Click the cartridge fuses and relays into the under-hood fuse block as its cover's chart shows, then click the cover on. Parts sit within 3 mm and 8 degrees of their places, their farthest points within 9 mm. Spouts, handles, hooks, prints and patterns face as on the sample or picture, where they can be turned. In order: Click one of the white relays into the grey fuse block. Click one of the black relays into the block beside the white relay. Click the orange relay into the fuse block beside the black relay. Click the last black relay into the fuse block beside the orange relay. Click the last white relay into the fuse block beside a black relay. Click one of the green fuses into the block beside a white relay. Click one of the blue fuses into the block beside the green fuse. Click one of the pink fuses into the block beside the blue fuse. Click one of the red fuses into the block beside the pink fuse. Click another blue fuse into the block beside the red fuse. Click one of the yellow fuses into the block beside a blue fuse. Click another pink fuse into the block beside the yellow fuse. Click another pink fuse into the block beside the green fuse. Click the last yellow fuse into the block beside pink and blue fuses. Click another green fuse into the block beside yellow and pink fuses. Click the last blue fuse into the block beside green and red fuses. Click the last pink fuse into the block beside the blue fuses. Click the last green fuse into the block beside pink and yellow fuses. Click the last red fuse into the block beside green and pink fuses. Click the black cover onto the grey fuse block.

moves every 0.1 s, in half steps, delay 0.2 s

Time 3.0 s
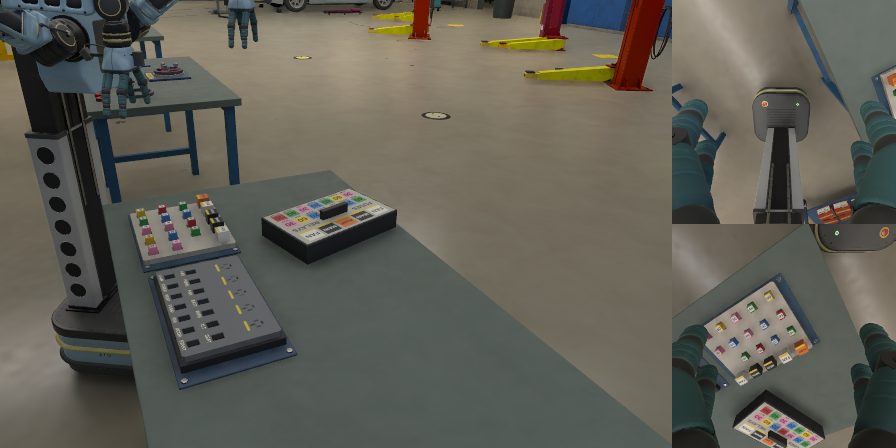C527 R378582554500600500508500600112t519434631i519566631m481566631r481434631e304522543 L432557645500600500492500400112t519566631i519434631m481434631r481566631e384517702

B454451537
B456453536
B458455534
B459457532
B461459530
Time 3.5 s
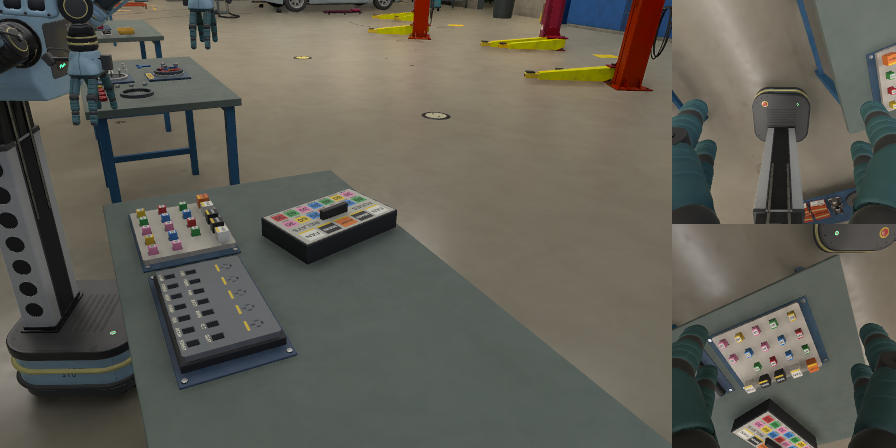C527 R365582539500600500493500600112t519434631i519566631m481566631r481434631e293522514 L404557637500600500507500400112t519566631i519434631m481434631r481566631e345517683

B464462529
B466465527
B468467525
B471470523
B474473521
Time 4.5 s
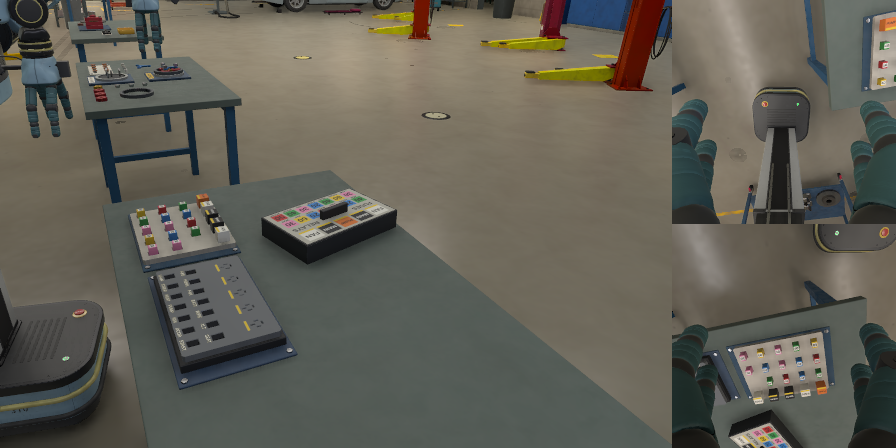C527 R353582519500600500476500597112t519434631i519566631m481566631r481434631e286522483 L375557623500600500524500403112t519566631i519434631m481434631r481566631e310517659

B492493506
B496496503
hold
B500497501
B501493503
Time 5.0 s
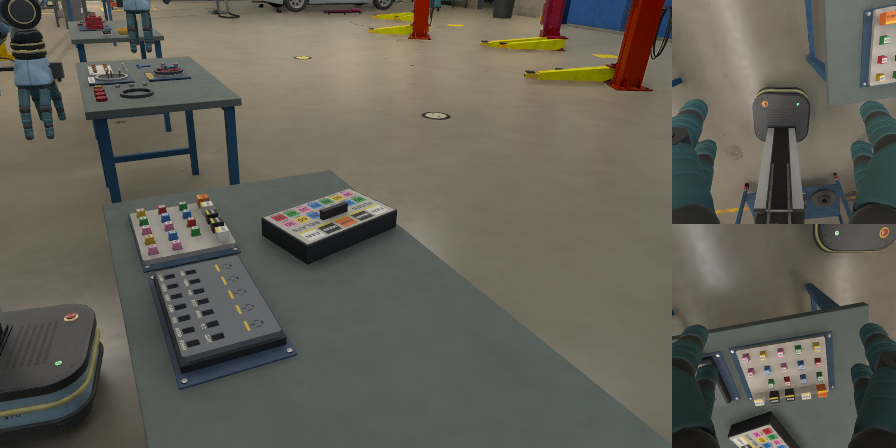C527 R351582516500600500474500596112t519434631i519566631m481566631r481434631e285522478 L371557620500600500526500404112t519566631i519434631m481434631r481566631e304517654

B501488504
B501484505
B502480506
B502477507
B503473508
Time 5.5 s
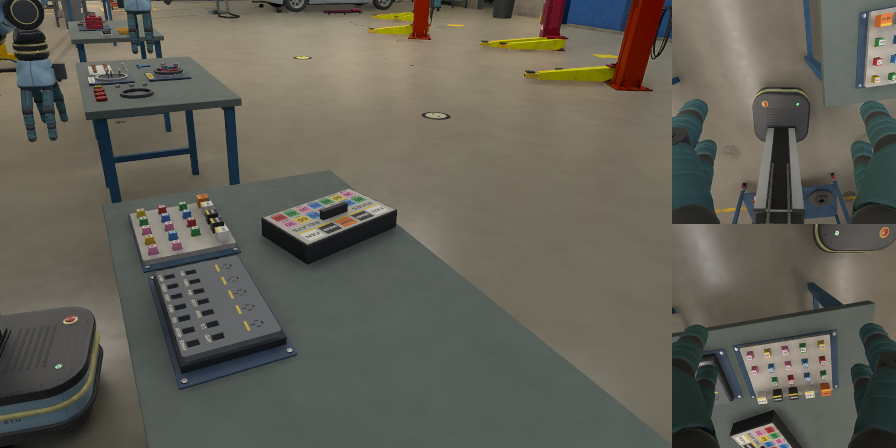C527 R354582512500600500472500596112t519434631i519566631m481566631r481434631e288522474 L372557617500600500528500404112t519566631i519434631m481434631r481566631e305517650

B503470510
B503466511
B504463512
B504460513
B504457514
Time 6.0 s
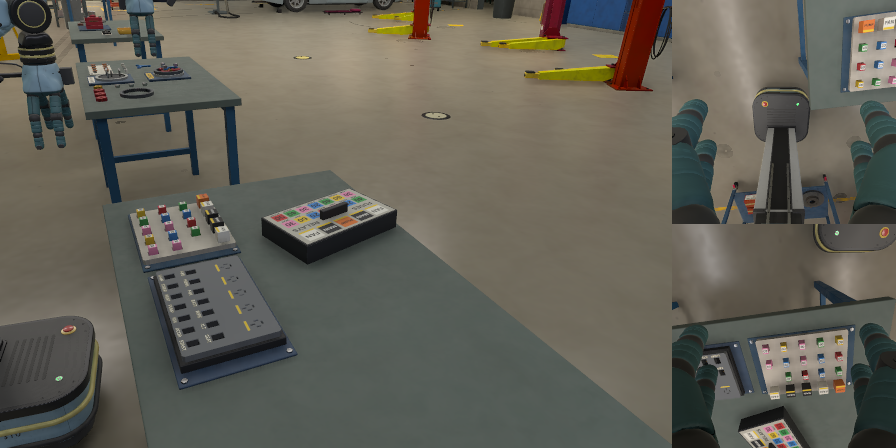C527 R364582500500600500468500595112t519434631i519566631m481566631r481434631e300522458 L378557605500600500532500405112t519566631i519434631m481434631r481566631e309517635

B505453515
B506451515
B505449516
B505447517
B506444518
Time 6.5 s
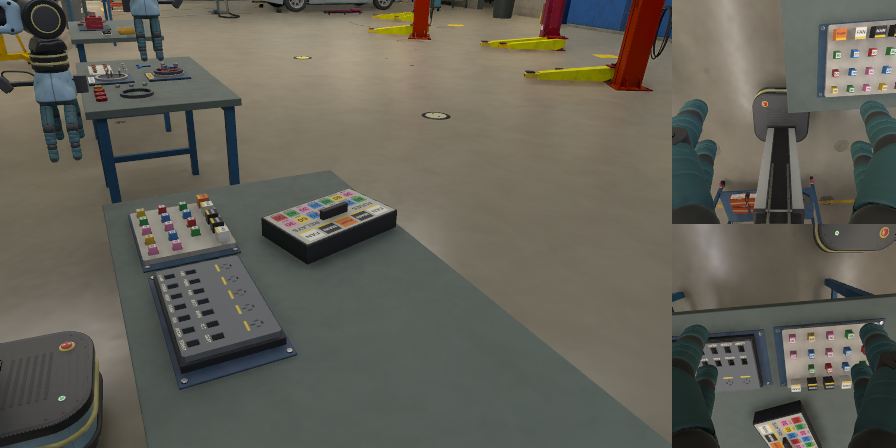C527 R379582482500600500463500593112t519434631i519566631m481566631r481434631e318522437 L387557588500600500537500407112t519566631i519434631m481434631r481566631e317517614

B507442518
B506441519
B506440519
B507439520
B507438520
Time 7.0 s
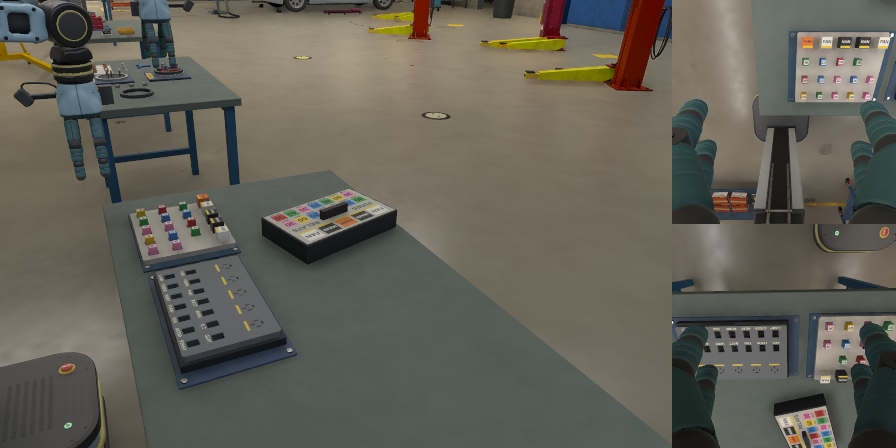C527 R399582462500600500456500590112t519434631i519566631m481566631r481434631e341522413 L399557568500600500544500410112t519566631i519434631m481434631r481566631e327517589

B507438520
B507437520
B507437520
B507437520
B507438520
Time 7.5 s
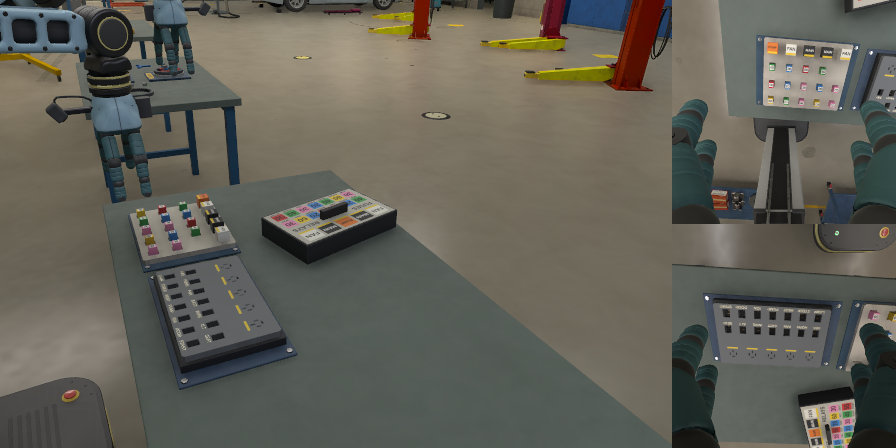C527 R422582443500600500450500586112t519434631i519566631m481566631r481434631e368522389 L414557548500600500550500414112t519566631i519434631m481434631r481566631e340517564

B506439520
B506440519
B506441519
B506442518
B506444518
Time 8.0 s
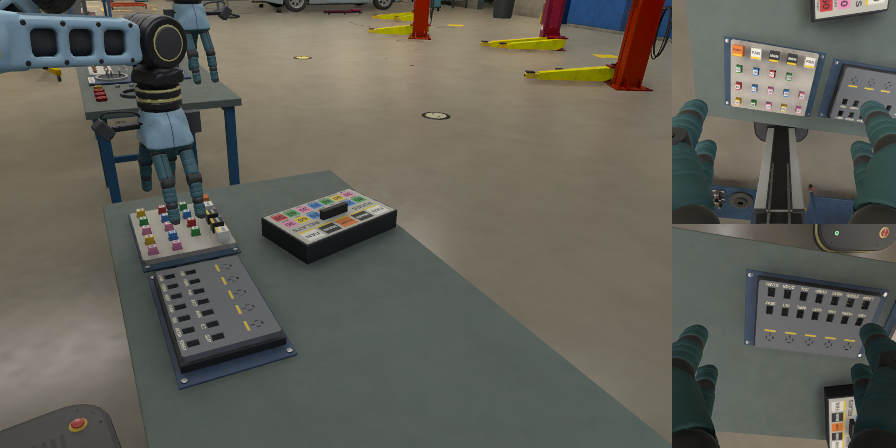C527 R445582425500600500443500582112t519434631i519566631m481566631r481434631e396522367 L429557530500600500557500418112t519566631i519434631m481434631r481566631e355517540

B506446517
B506448517
B505450516
B505453515
B505456514
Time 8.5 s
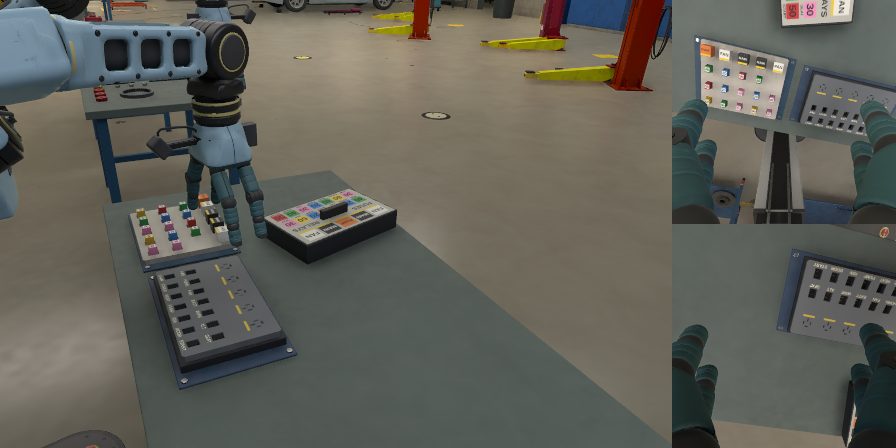C527 R467582411500600500438500578112t519434631i519566631m481566631r481434631e421522350 L445557515500600500562500422112t519566631i519434631m481434631r481566631e369517520

B504459513
B503462512
B503465511
B504469510
B503472509
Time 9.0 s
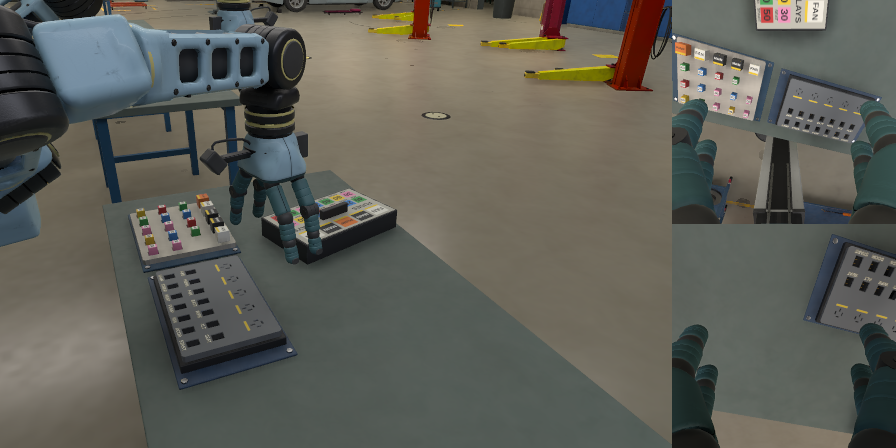C527 R484582402500600500434500575112t519434631i519566631m481566631r481434631e441522338 L456557504500600500566500425112t519566631i519434631m481434631r481566631e381517505

B502476508
B502480507
B502484505
B501487504
B501491503
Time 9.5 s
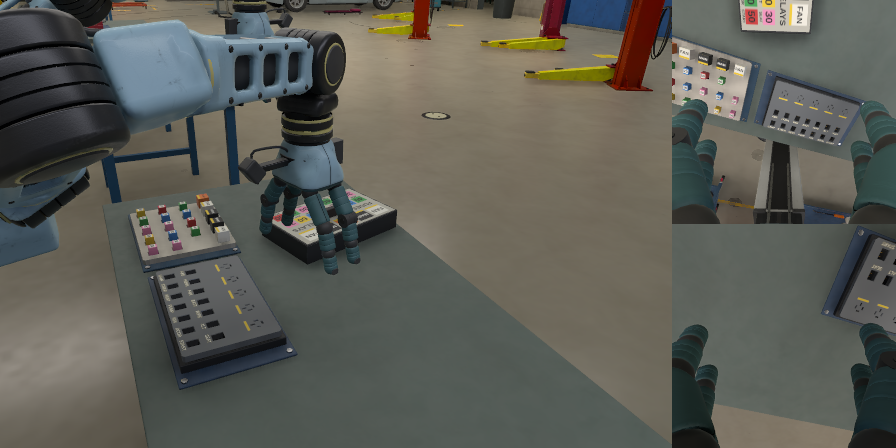C527 R494582397500600500432500573112t519434631i519566631m481566631r481434631e453522332 L463557498500600500568500427112t519566631i519434631m481434631r481566631e387517498

hold
hold
hold
hold
hold
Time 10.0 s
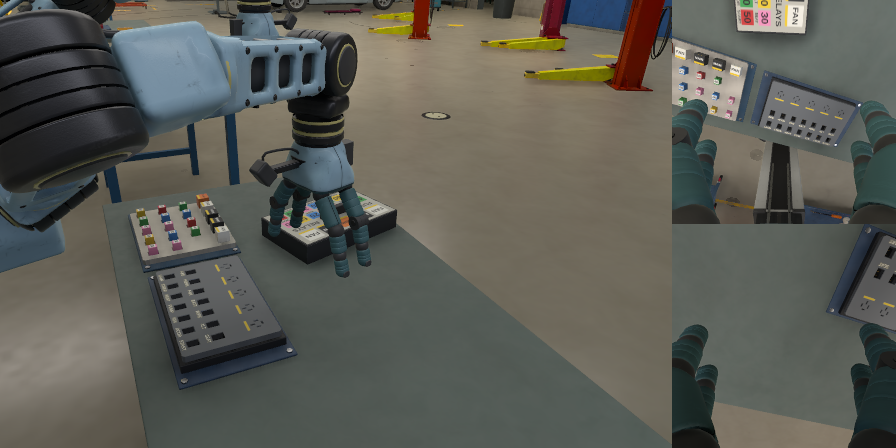C527 R495582396500600500432500573112t519434631i519566631m481566631r481434631e455522331 L464557497500600500568500427112t519566631i519434631m481434631r481566631e389517496

hold
hold
hold
hold
L489508506497490503500t500494500i500506500m500506500r500494500
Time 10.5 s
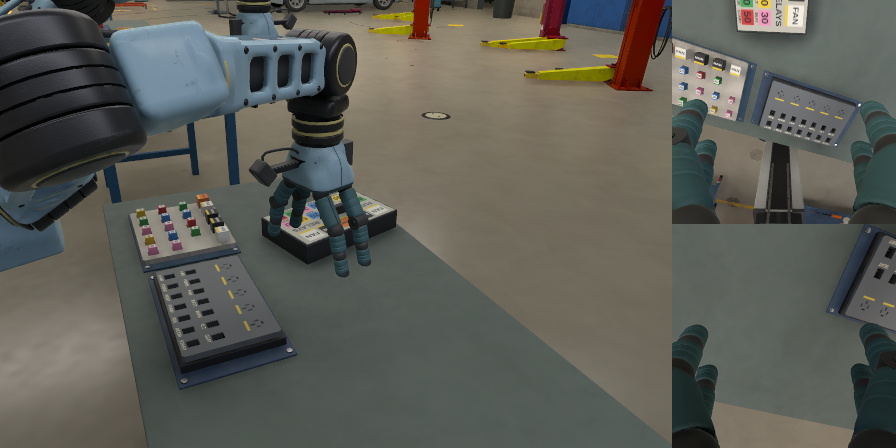C527 R496582396500600500432500573112t519434631i519566631m481566631r481434631e455522331 L465557497500600500568500427112t519566631i519434631m481434631r481566631e389517496

L485518510494478505500t500488500i500512500m500512500r500488500
L477532519491470508500t500488500i500512500m500512500r500488500
L470542527491466508500t500489500i500511500m500511500r500489500
L462552533491466508500t500489500i500511500m500511500r500489500
L456560538491466508500t500489500i500511500m500511500r500489500
